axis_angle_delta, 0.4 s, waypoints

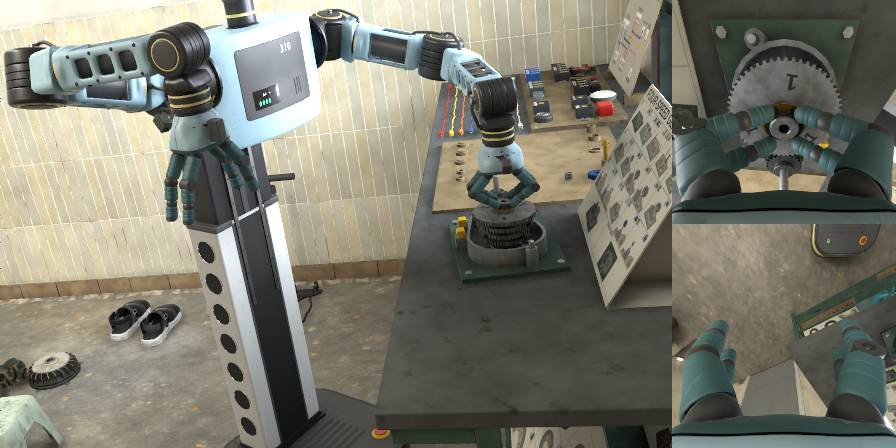R 389 -439 314, 0 0 -100, 0 100 0, 112, tips 19 -66 131, 19 66 131, -19 66 131, -19 -66 131. L 567 101 101, 0 0 -100, -80 -60 0, 17, tips 19 17 108, 19 -16 109, -19 -15 108, -19 15 108. Base. Camera 1254 -1114 677, -63 68 -37, 76 62 -16

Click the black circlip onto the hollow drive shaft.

right position: 0.0 0.0 0.0
left position: 0.0 -0.1 0.3; rotation: 0.44 0.01 -0.90 0.1; gripper: 1.7; thumb: 0.0 0.1 0.0; index: 0.0 -0.1 0.0; middle: 0.0 -0.1 0.0; ring: 0.0 0.1 0.0
base: 0.0 0.0 0.0
